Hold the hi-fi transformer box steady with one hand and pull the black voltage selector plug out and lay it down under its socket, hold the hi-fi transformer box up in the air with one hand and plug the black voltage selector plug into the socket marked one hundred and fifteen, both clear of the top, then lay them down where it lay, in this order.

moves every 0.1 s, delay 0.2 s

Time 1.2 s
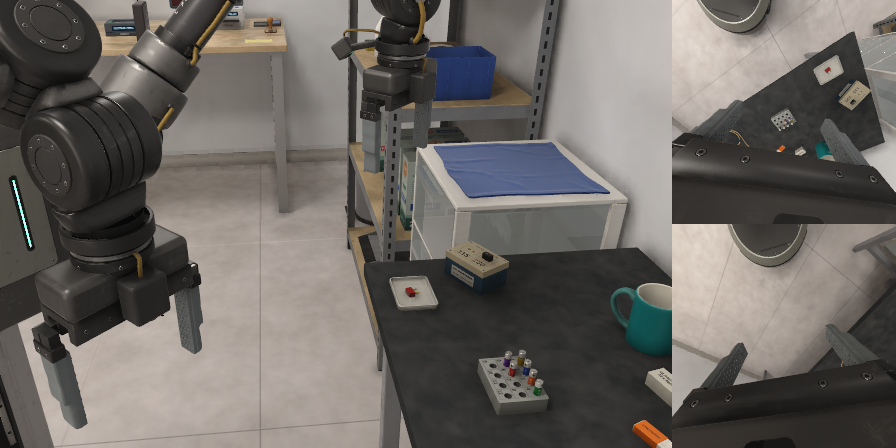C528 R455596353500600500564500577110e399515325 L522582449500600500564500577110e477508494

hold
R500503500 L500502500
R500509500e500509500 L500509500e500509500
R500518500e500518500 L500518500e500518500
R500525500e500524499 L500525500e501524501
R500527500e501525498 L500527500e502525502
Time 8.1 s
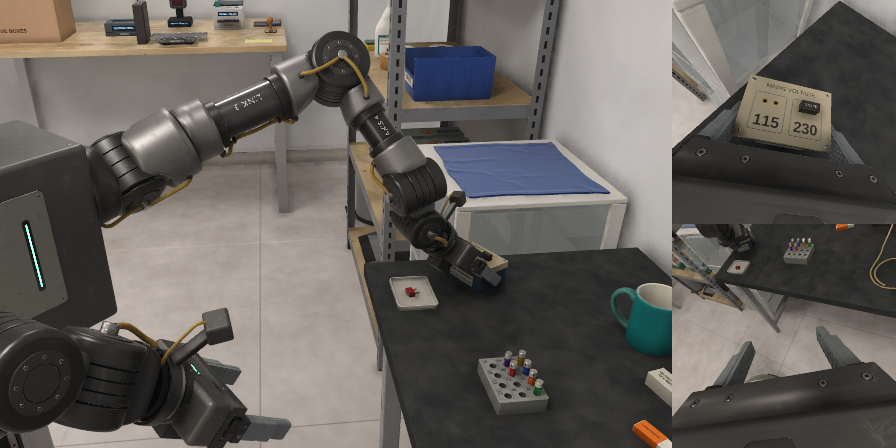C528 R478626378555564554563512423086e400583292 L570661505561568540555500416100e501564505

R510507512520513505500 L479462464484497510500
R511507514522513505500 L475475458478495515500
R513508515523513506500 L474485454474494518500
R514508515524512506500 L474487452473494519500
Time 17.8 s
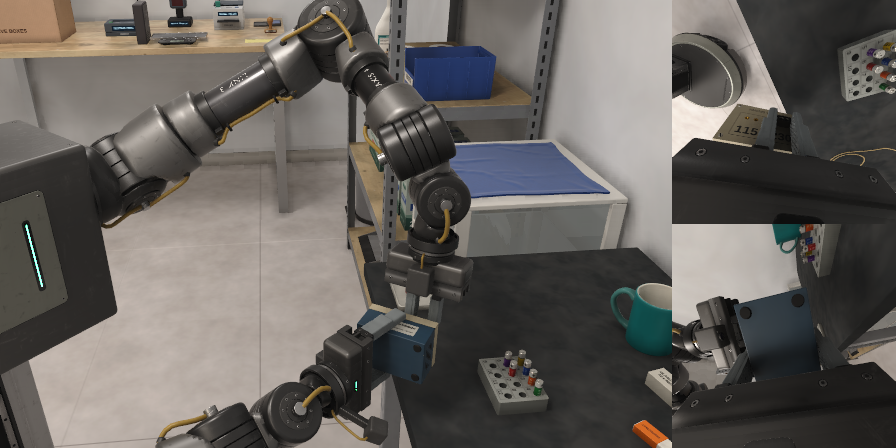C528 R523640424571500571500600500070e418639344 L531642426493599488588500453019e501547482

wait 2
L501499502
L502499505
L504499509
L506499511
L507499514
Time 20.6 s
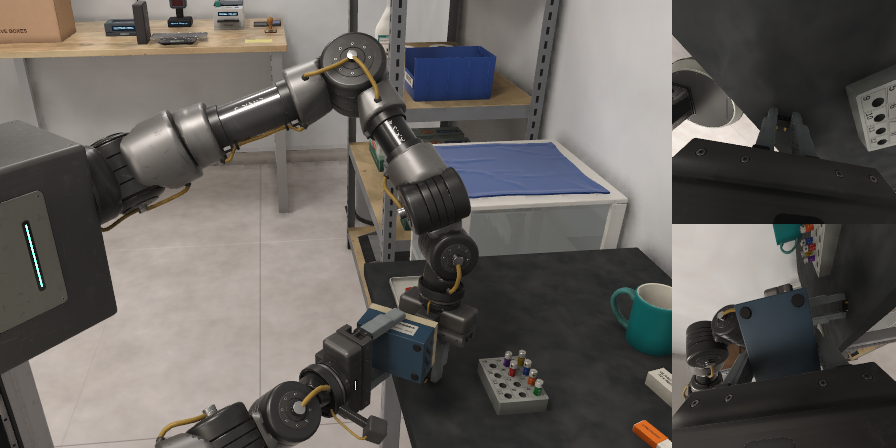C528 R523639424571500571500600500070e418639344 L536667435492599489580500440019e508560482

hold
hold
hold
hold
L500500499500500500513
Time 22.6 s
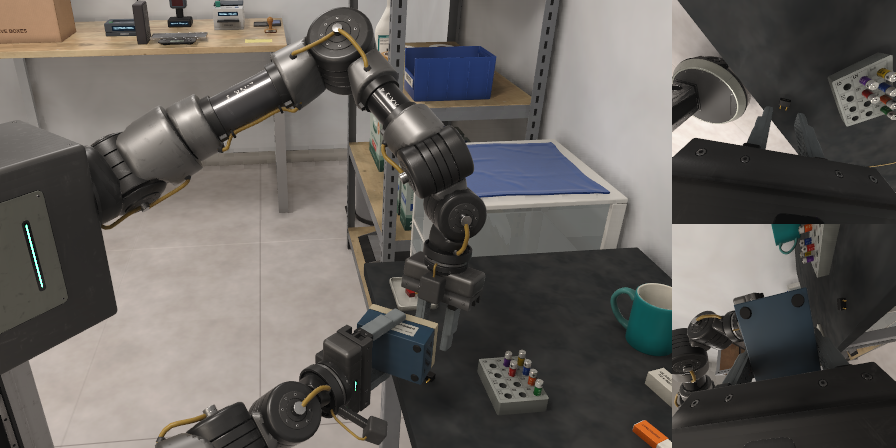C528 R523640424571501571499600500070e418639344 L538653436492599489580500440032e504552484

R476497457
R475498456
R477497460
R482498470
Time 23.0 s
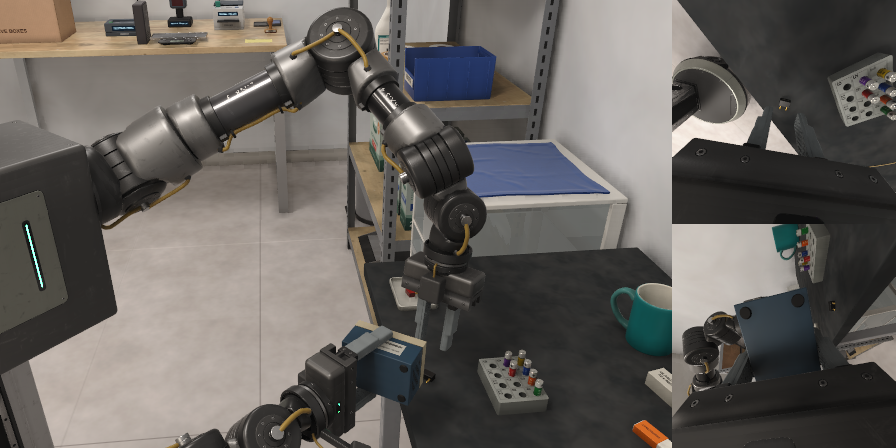C528 R516640412571501570499600500070e412643331 L538653436492599489580500440032e504552484

R488497478
R493498489
hold
hold
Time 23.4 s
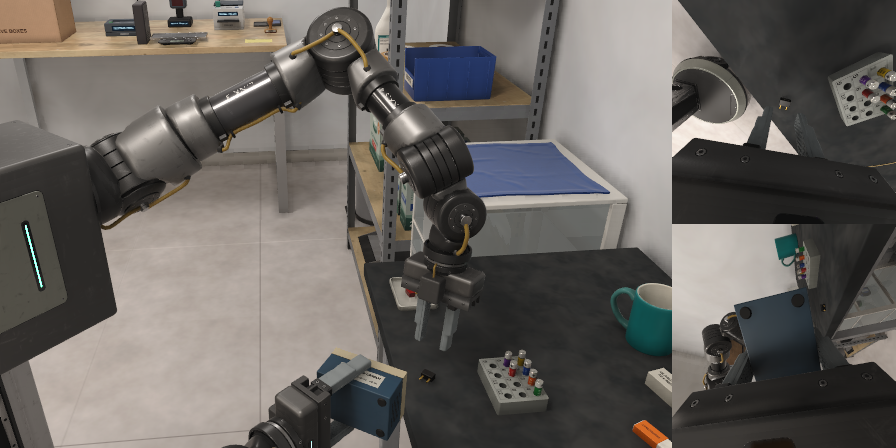C528 R509640399571501570499600500070e404645319 L538652436492599489580500440032e504552484

hold
L499500499500506499500
L498500499500512498500
L498500498500519497500
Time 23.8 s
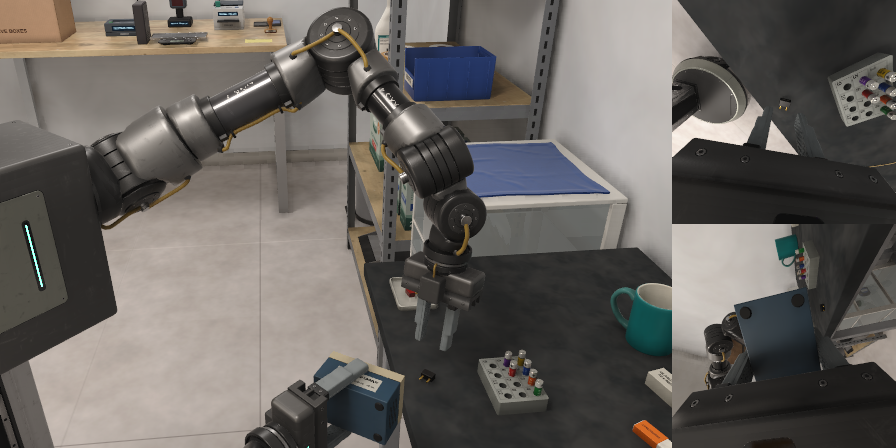C528 R508640398571501571499600500070e403645319 L538653436492599489580500440032e504552484

L497500497500525496500
L497501496500528496500
L497501497500529496500
L497501497500530496500
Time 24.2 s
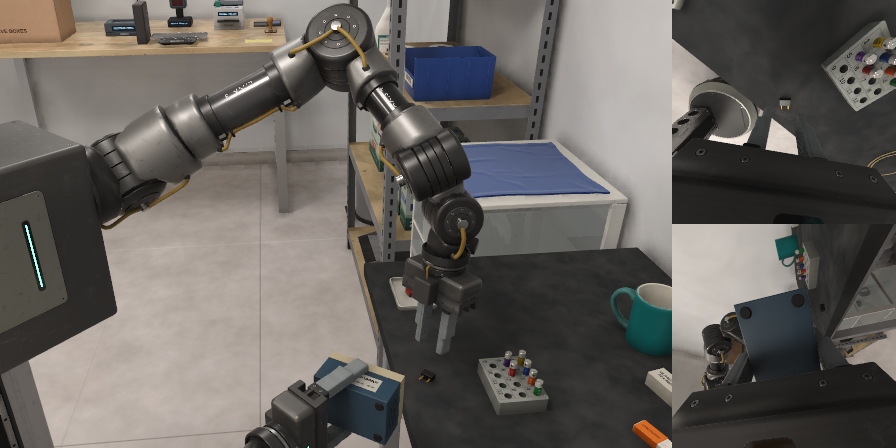C528 R508640398571501571499600500070e403645319 L537653435493599491559497419032e504550482

L497501497501530496500
L497502497501530496500
L497501496501530497500e501501495
L497501497501530497500e502503497
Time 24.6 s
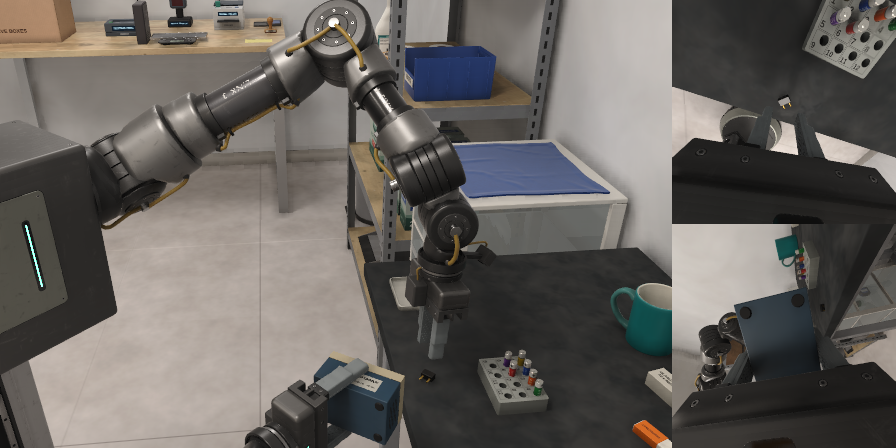C528 R508640398571501571499600500070e403645319 L536654434495600494521495402032e503548477

L497501497501530497500e502503497
L497501497501530498500e502502496
L497501496502530498500
L497501496502529498500e502503496
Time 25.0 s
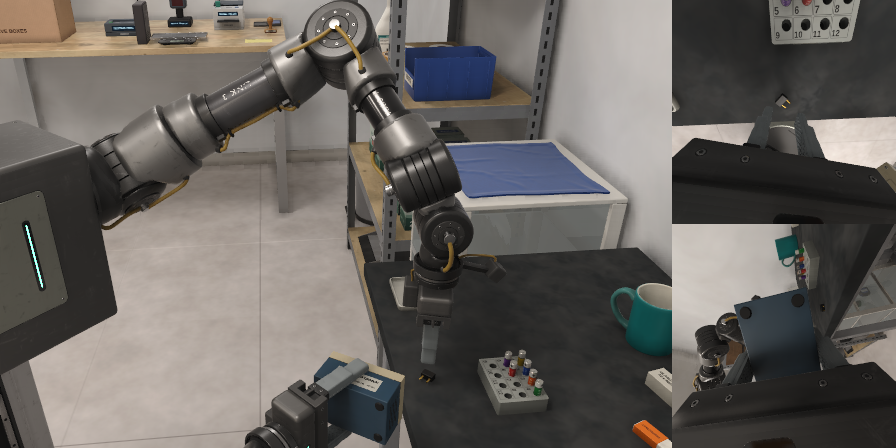C528 R508640398571501571499600500070e403645319 L535655433498600497478497403032e503548475

L497501497502530498500e502503497
L497502498502530499500
L497501497502530499500e502502495
L497501496502530499500
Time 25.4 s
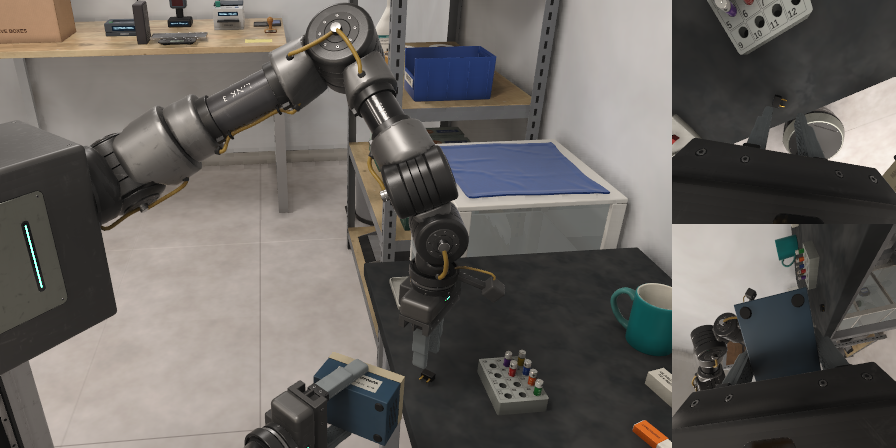C528 R508640398571501571499600500070e403645319 L534656431500600501440500420032e504549473

L497501496502530499500e502504497
L497502497503529499500e502504496
L497501497503529499500
L497501497503530500500e501501494
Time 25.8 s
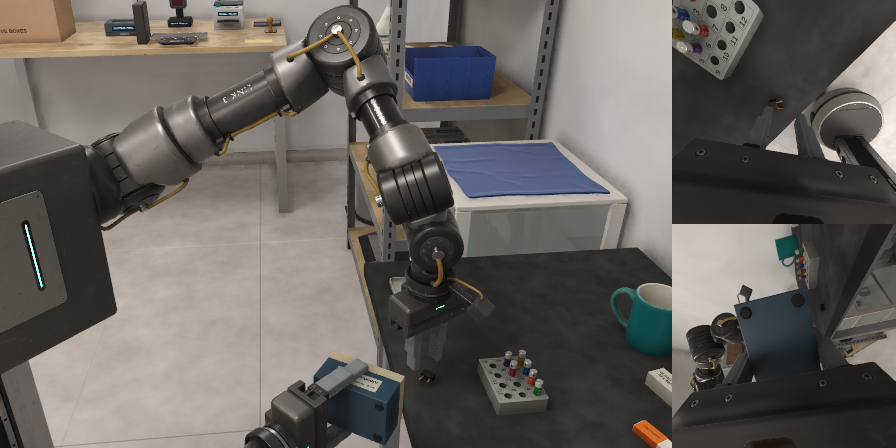C528 R508640398571501571499600500070e403645319 L534656430502600504412503452032e505549471

R499497500 L497501497503530500500e502504495
L497501497503530501500
L498501497504529501500e502502493
L497501496504529501500e503504494
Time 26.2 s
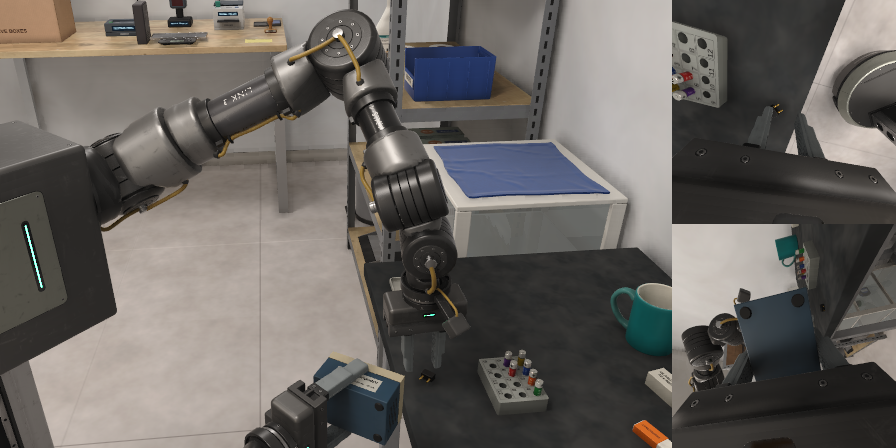C528 R508640398571501571499600500070e403645319 L533657428504600507400505493032e505551469

L497501496504529501500e501502493
L497502497503527501500e500501493
L498501498503524501500e502504497
L498500498503518501500
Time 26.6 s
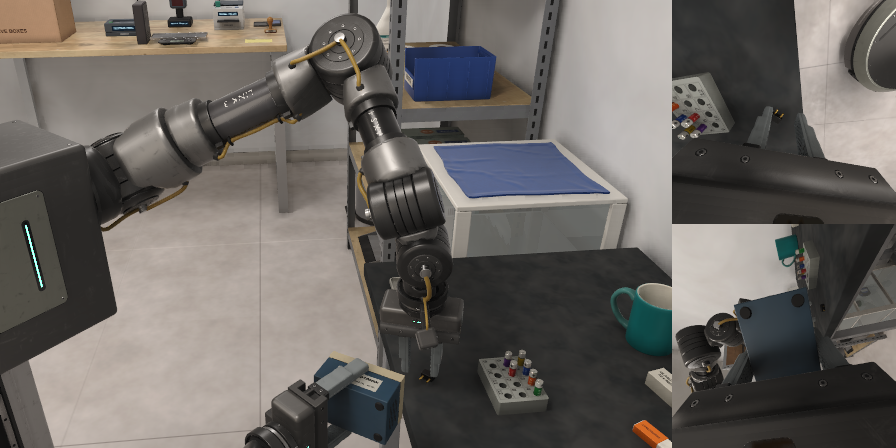C528 R508640398571501571499600500070e403645319 L532658427506599510406502534032e506551466

L498500499502512501500
L499500499501507500500
L499499500
hold
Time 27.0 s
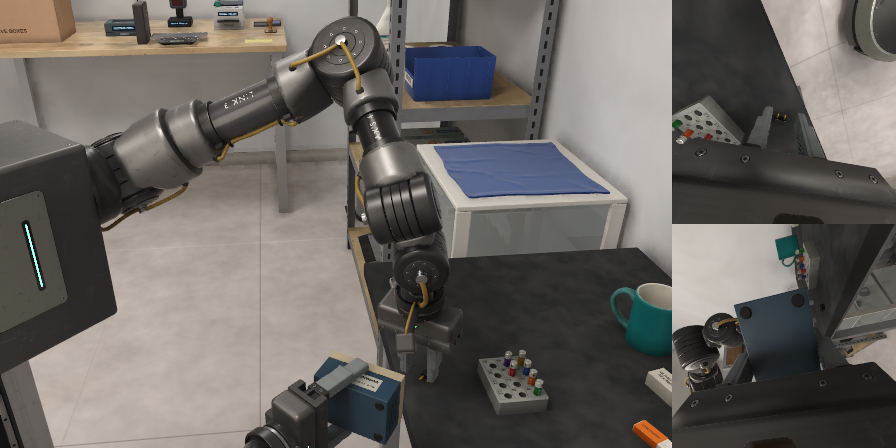C528 R508640398571501571499600500070e403645319 L531659426507599512416500555032e506552464

hold
hold
hold
L500499501499494500500
L500499501498488499500
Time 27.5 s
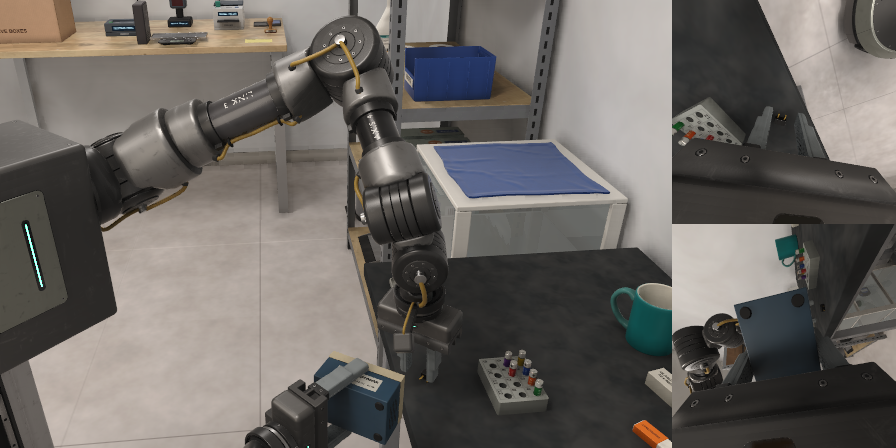C528 R508640398571501571499600500070e403645319 L531658426508599512417500556032e506552464

L501500502497480499500
L501500503497475499500e503508511
L501499503496472499500
L501499503496471499500
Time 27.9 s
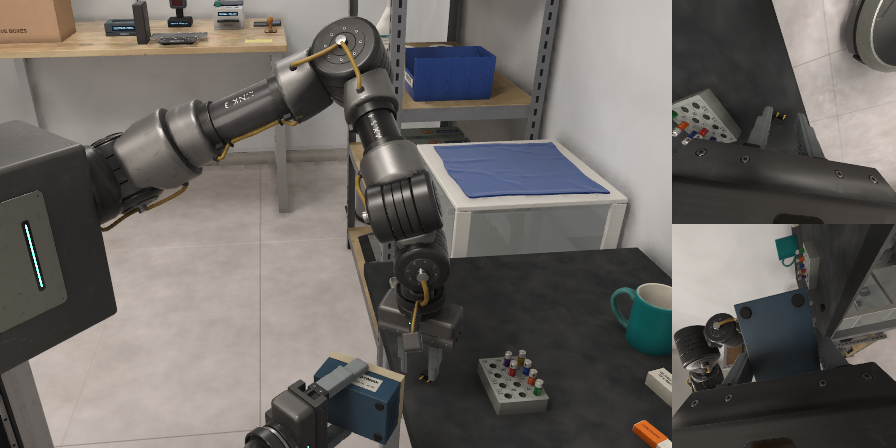C528 R508640398571501571499600500070e403645319 L532658427507599510409502542032e507553465

L501499503496470499500
L501499504497470499500
L502499504497470499500
L502499503497471499500
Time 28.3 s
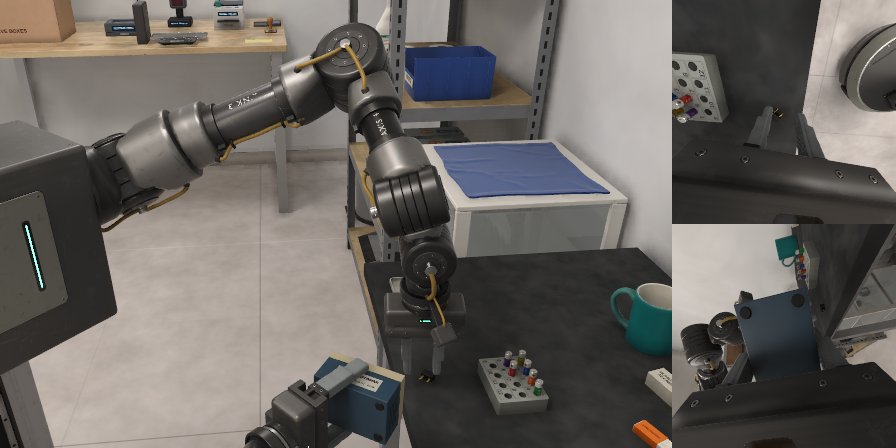C528 R508640398571501571499600500070e403645319 L533658428504600507400504503032e508555470

L502499503497471500500
L501499503497470500500e502509511
L501500504497470500500
L502500504498470501500
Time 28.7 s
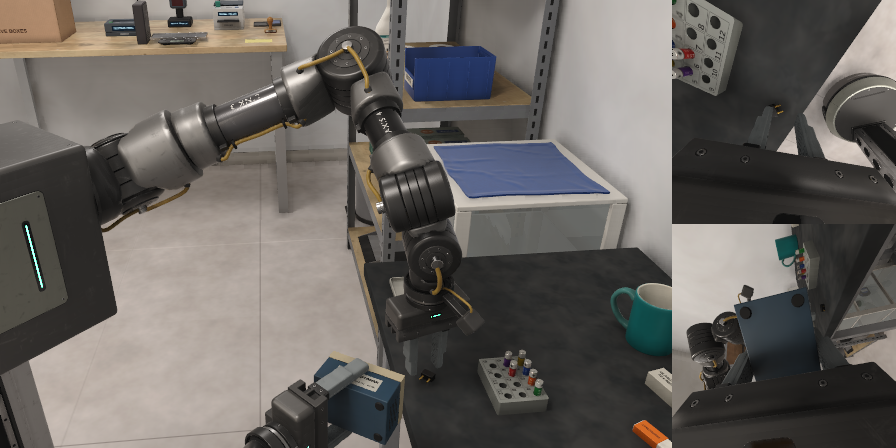C528 R508640398571501571499600500070e403645319 L534658429502600504408504462032e508557474

L502499503498470501500
L501499502498471501500
L501499503498471501500
L501499504498470502500
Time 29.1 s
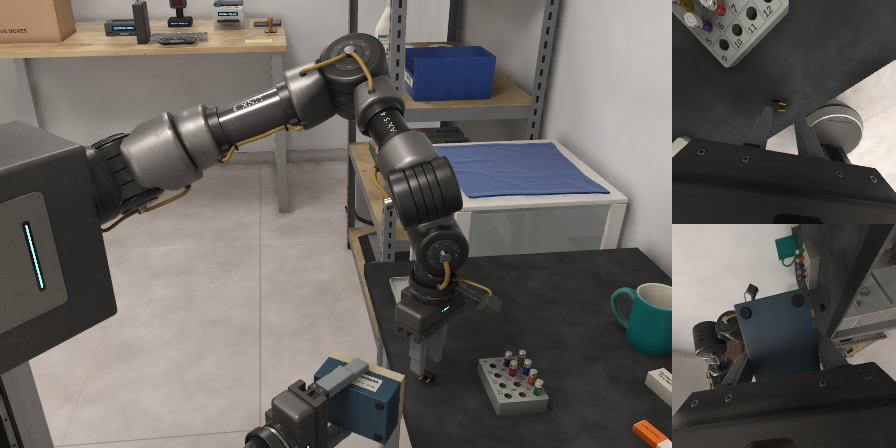C528 R508640398571501571499600500070e403645319 L535658431500600502432501427032e509560478

L502499504498470502500e499500506
L502499503498470502500
L502499503499470502500
L501500503499471502500
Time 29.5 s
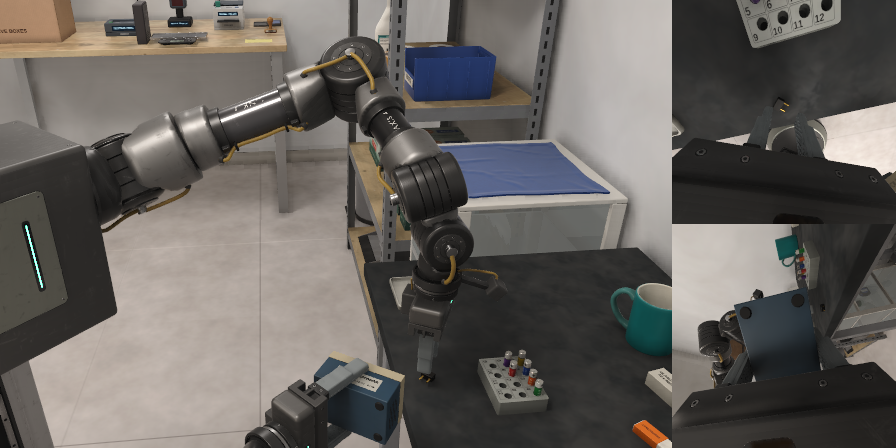C528 R508640398571501571499600500070e403645319 L535659432497600498468497405032e508562481

L501500504499471503500
L501499504499470503500e499499504
L501499503500470503500
L502498503500471503500
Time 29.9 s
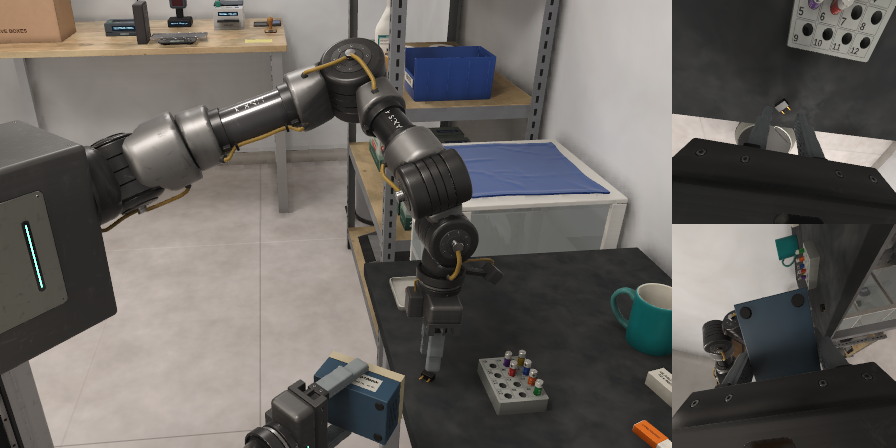C528 R508640398571501571499600500070e403645319 L537659433496600495510495401032e508563484

L501499503500471504500
L502499503499471504500e499501504
L501500503500473503500
L501499503500476503500
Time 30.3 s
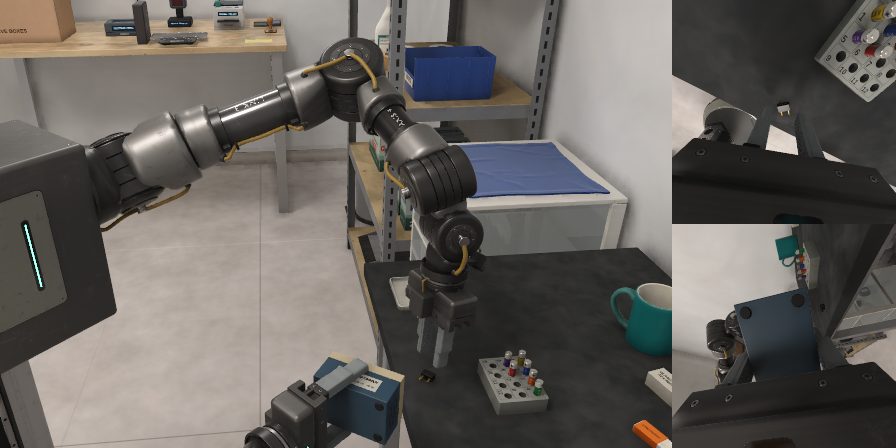C528 R508640398571501571499600500070e403645319 L537658435493599492550497413032e508564486

L500499502500482503500
L500499502500488502500
L500499501500494501500
hold
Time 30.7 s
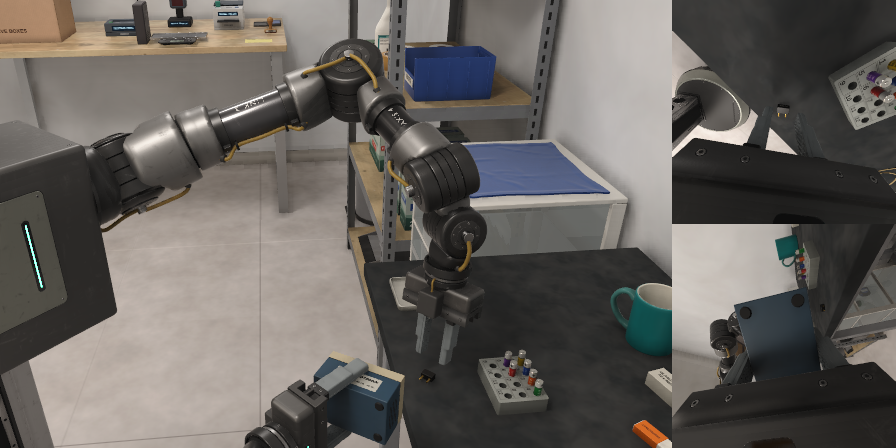C528 R508640398571501571499600500070e403645319 L538658436492599489576499435032e508564488

hold
hold
L498507499
L498514498e502501494
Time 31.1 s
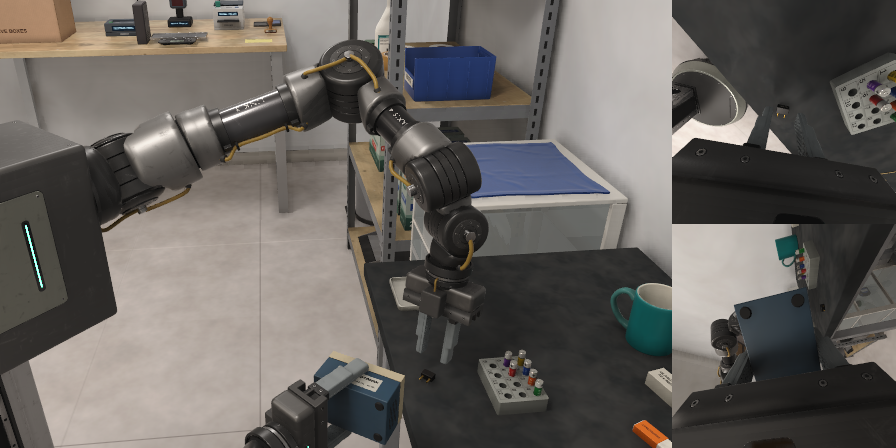C528 R508640398571501571499600500070e403645319 L538658436491599489579500439032e508565488

L498518498e503502491
L498515498e502501494
L498512499e502503495
L498508499e501500496
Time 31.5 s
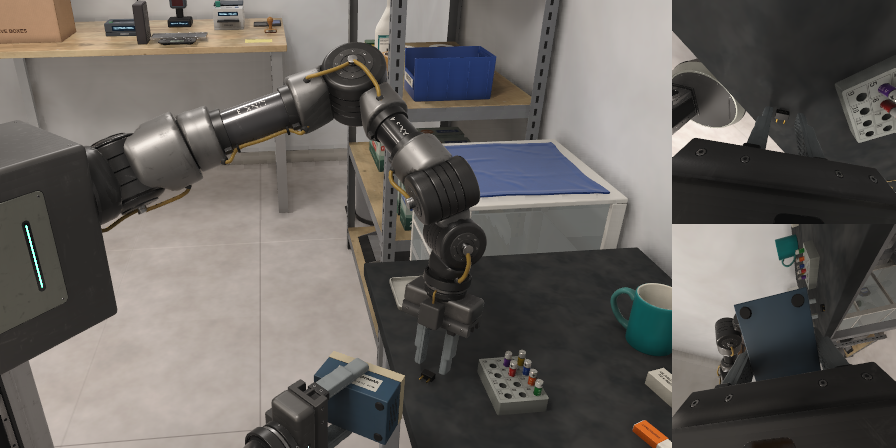C528 R508640398571501571499600500070e403645319 L538664435491599489579500439032e508565486

L499504500e501500497
L499501500
hold
hold
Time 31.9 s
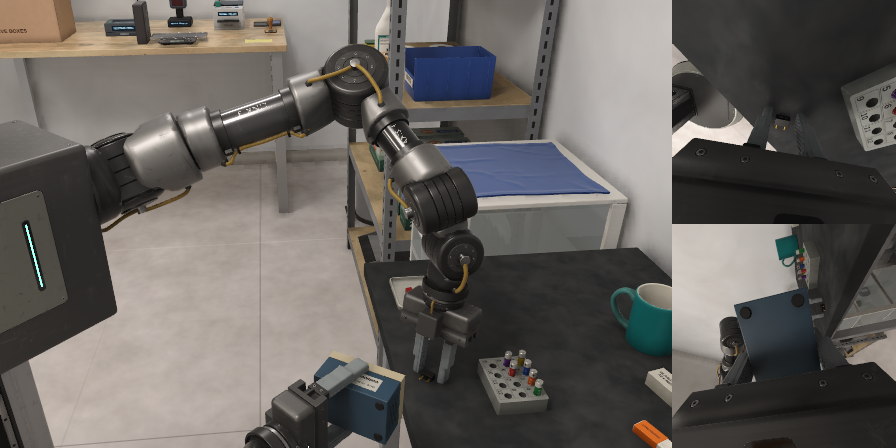C528 R508640398571501571499600500070e403645319 L538667435491599489579500439032e509566485

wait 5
L500499500500500500468
hold
hold
hold
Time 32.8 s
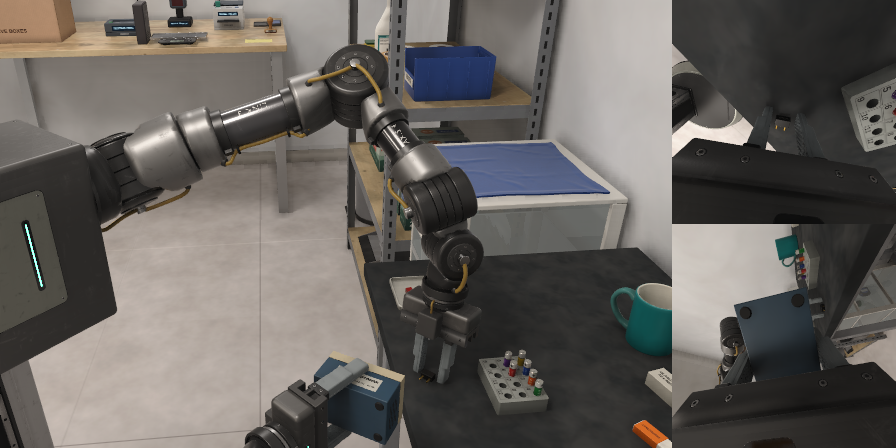C528 R508640398571501571499600500070e403645319 L538667435491599489579500439032e509566485

hold
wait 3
L499489500
L499477500
L497462499
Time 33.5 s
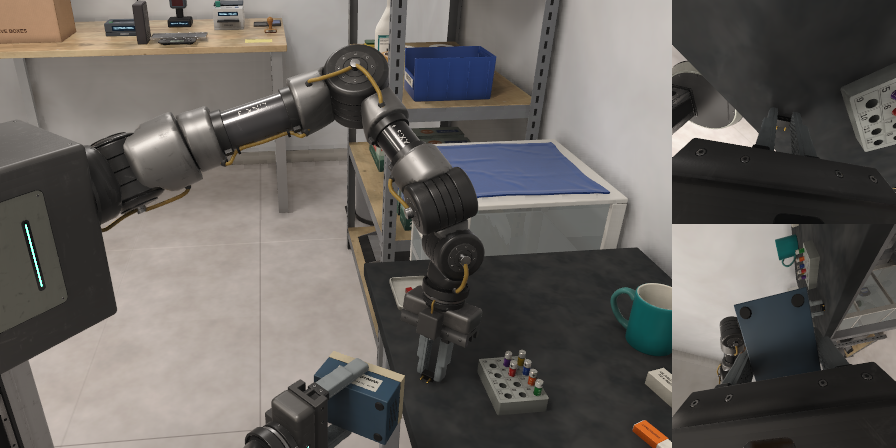C528 R508640398571501571499600500070e403645319 L538667435491599489579500439019e509566485

L494453496
L484455487501497500500
L473464477501495500500
L463478468500494500500
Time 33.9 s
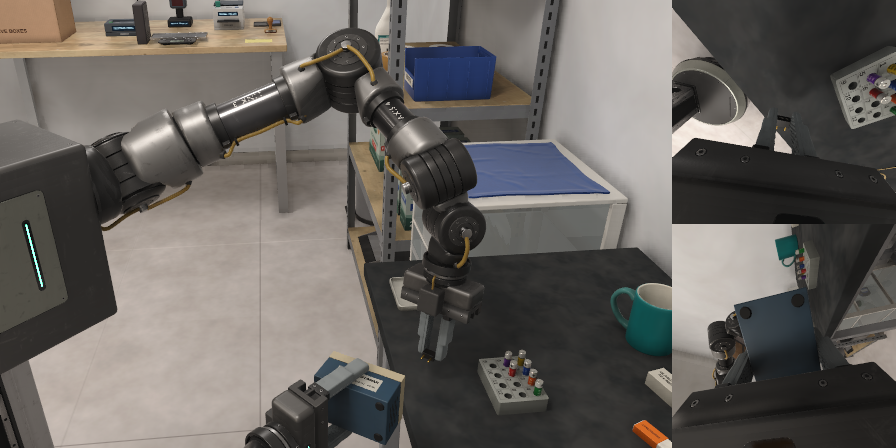C528 R508640398571501571499600500070e403645319 L537654434491599489579500439019e506558487

L459488465500494500500
L459493465500493501500e501495484
L461494467500494501500
L469496472499495501500
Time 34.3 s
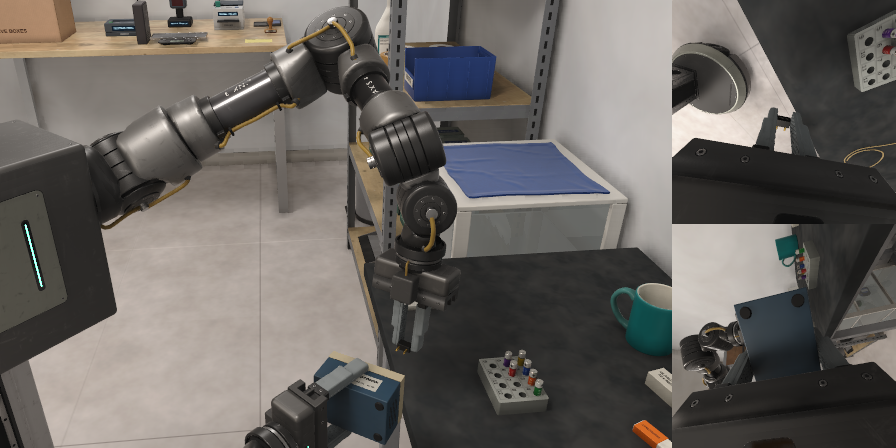C528 R508640398571501571499600500070e403645319 L524644423493599489584500445019e504551484

L476497478499497500500
L485498484500498500500
L491498489
hold
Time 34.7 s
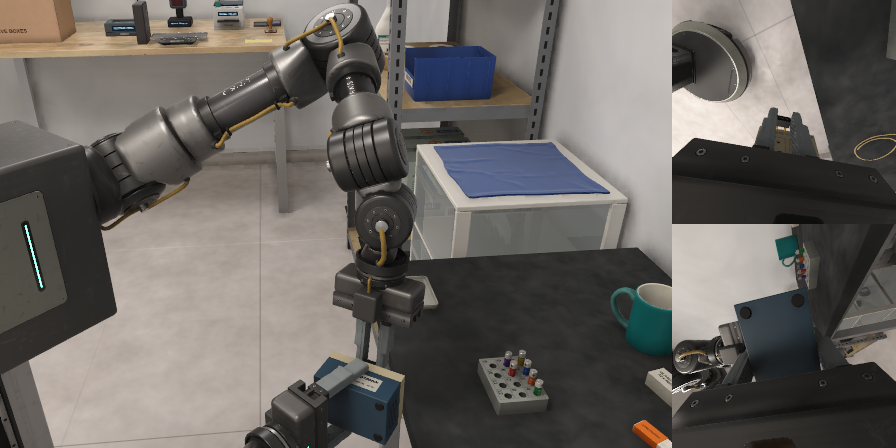C528 R508640398571501571499600500070e403645319 L511642411493599488587500451019e504549477

L498500498
L499500500
hold
hold
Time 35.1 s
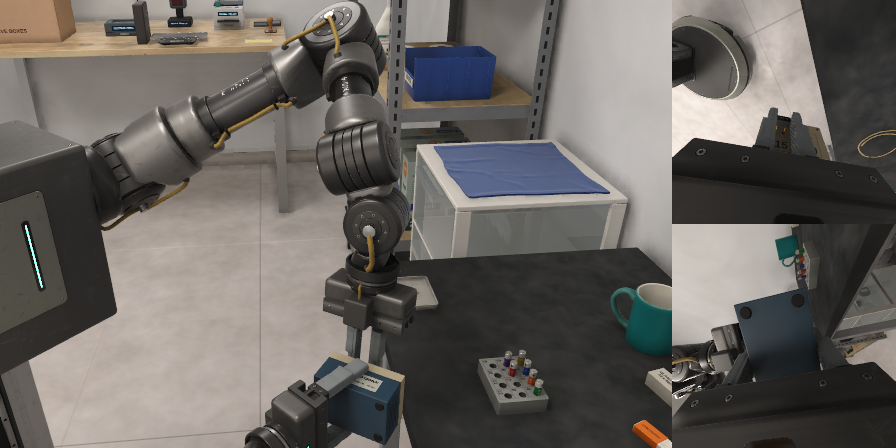C528 R508640398571501571499600500070e403645319 L509642408493599488588500452019e504548474

L498499499499500501500
L497499498
L497499497499499501500
L497500496
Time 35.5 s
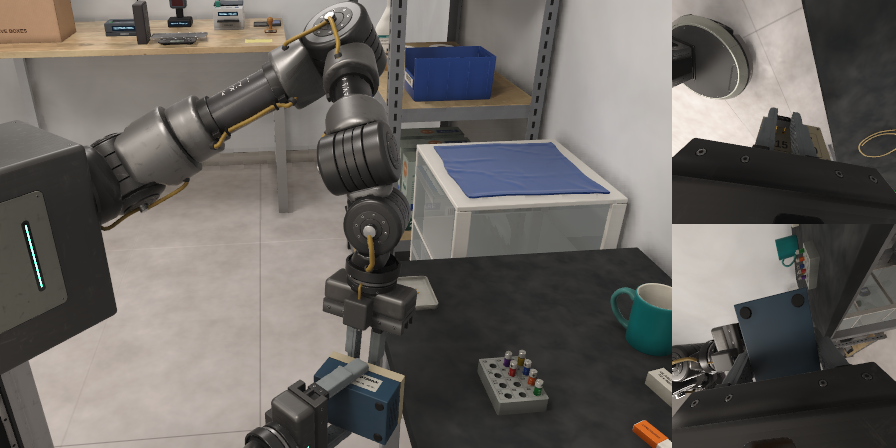C528 R508640398571501571499600500070e403645319 L509642408492599488588501452019e504549474

L497499496
L497499495
L497499496
hold
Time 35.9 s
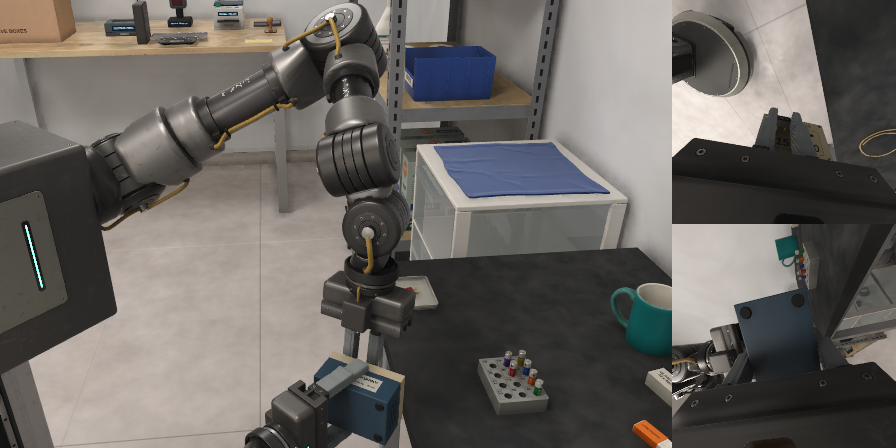C528 R508640398571501571499600500070e403645319 L508642407492599487588501453019e504549473

hold
hold
L497499496
L495499492
L494499490499501500500
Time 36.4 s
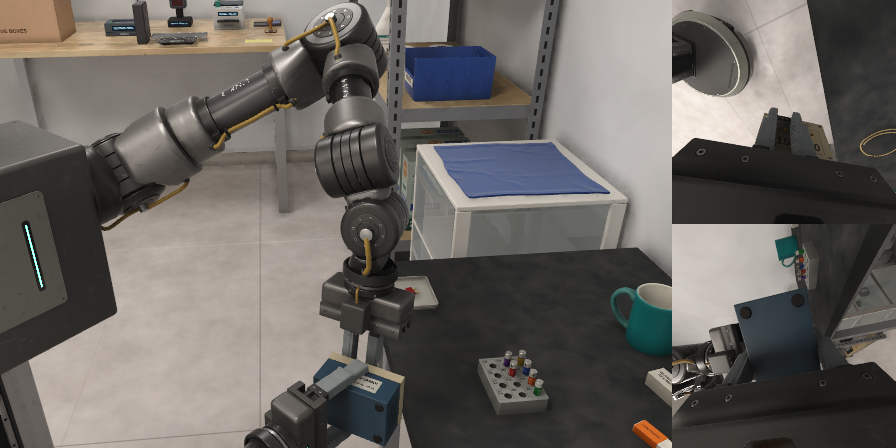C528 R508640397571501571499600500070e403645318 L508642406492599488588501453019e504548472

L493498489
L493498490
L494498491
hold
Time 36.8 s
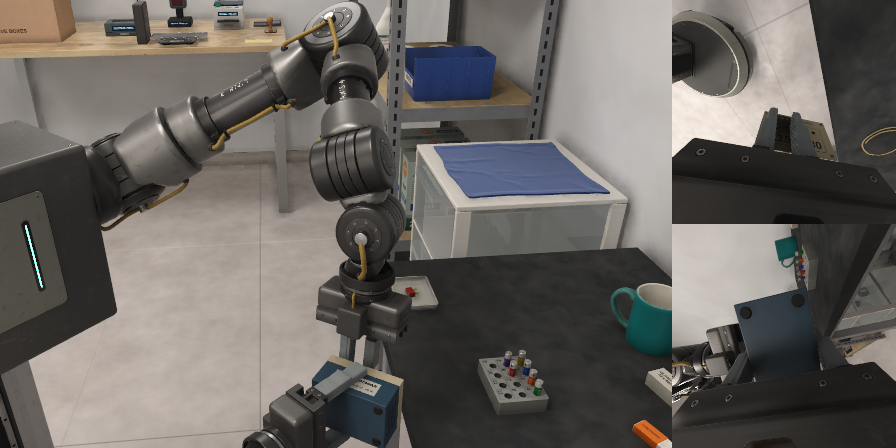C528 R508640396571501571499600499070e403645317 L506642404493599488588501453019e504548470

hold
L497499497
L498499500
L500499502
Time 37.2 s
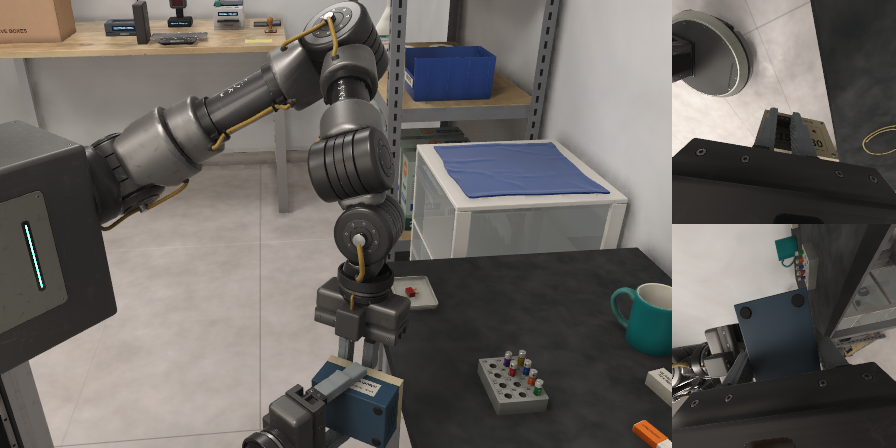C528 R508640396571501571499600499070e403645317 L506642403493599489588501453019e504548469

L501499503
hold
hold
hold
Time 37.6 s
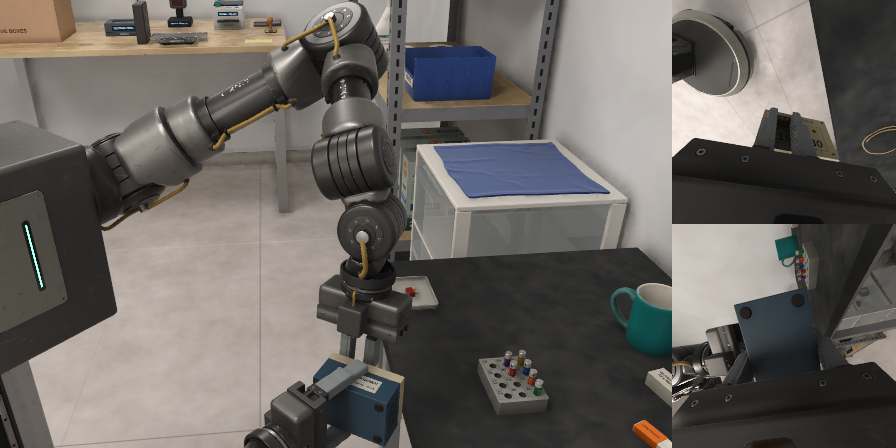C528 R508640397571501571499600499070e403645318 L507642405492599487588501452019e504548471

L499499501
L500499502
L501499503
L501499503
hold
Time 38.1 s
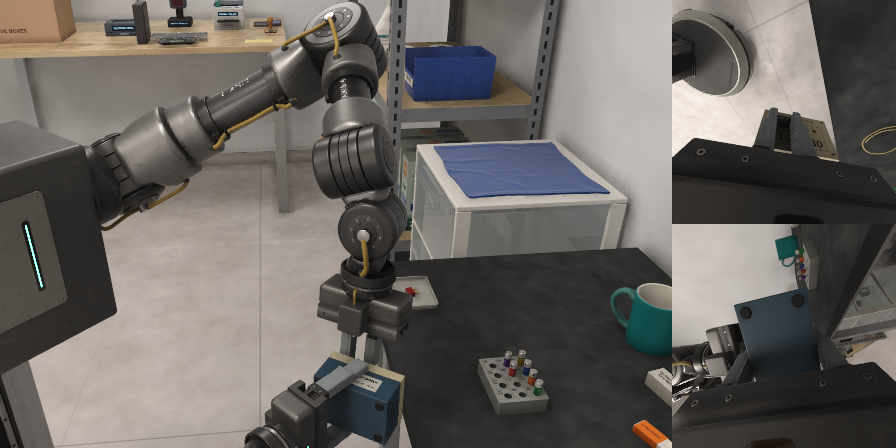C528 R508640398571501570499600499070e403645318 L507642405492599487588501452019e504548471

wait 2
L500499500500500499540
L499499499500500499540
L499499499500500500540
L499499500500500500540
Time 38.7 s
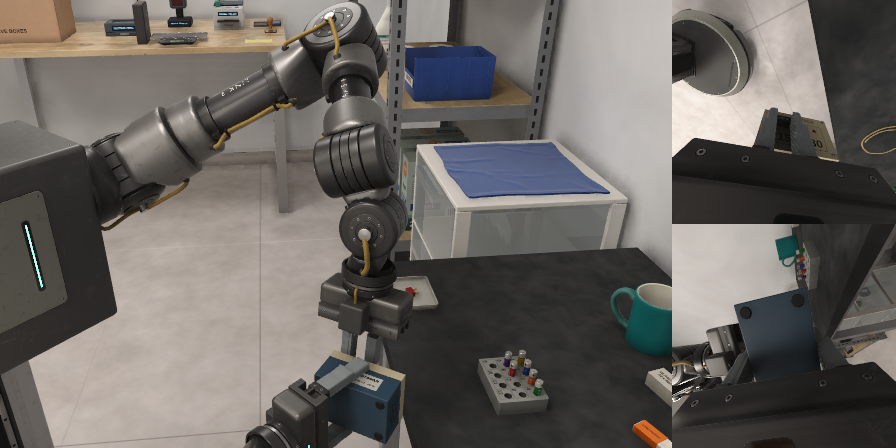C528 R508640398571501570500600500070e404645319 L507642405492599487588501452019e504548472

L499500500500500500540
L499498501500500500540
L501491503499500500540
L503483504497500501540
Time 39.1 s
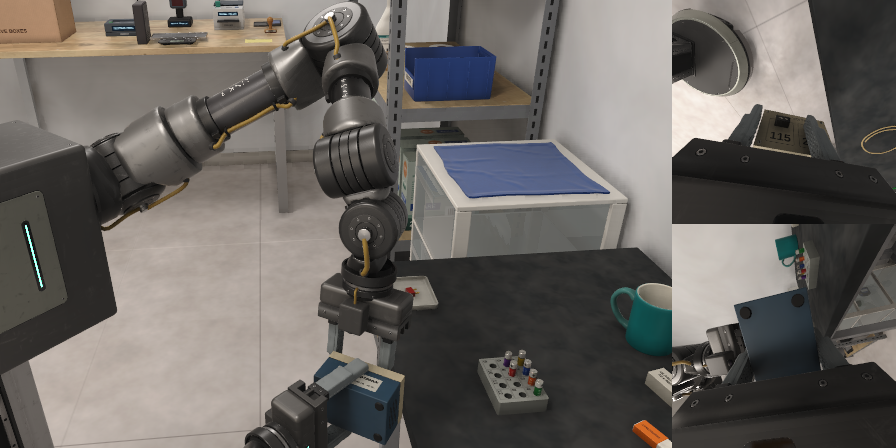C528 R508640398571501571499600500070e403645319 L507642405492599487588501452059e504548472

L504480502490500505540
L506481499483500509540e502521544
L507483498478500512529e503531550
L507485497477500513500
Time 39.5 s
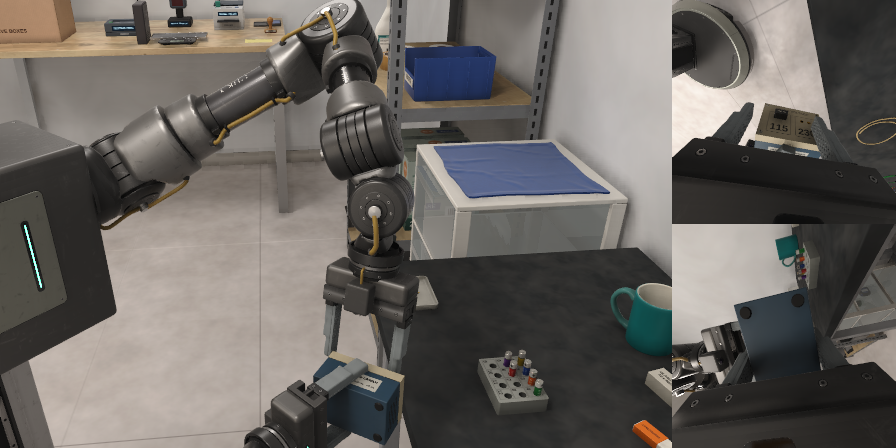C528 R508640398571500571500600500070e403645319 L508636406488597478588500452088e503548478

L506486496478500512500
L504488496481500510500
L502490497486500508500
L502493498490500506500
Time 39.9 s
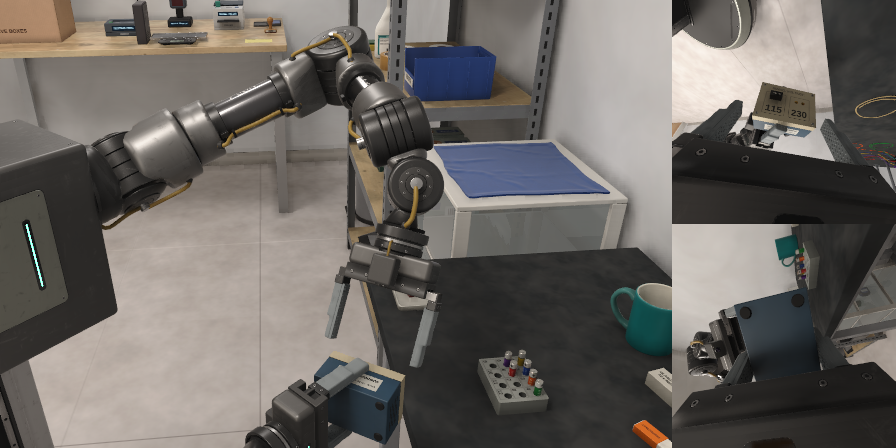C528 R508640398571501571499600500070e403645319 L512630405472582450588500452110e504560496

hold
L500498500498500501500
hold
hold
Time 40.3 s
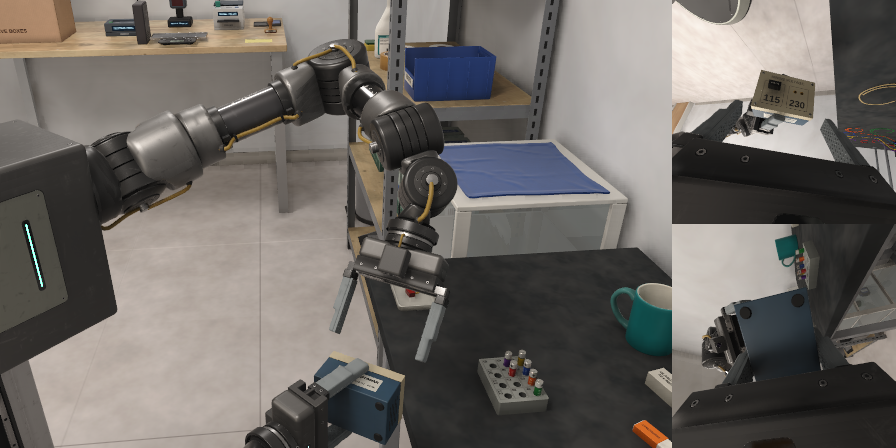C528 R508640398571501571499600500070e403645319 L513628404467573441587500452110e503566502

hold
L496505495
L493511489
L489518483e506500486
L488521481e506496481
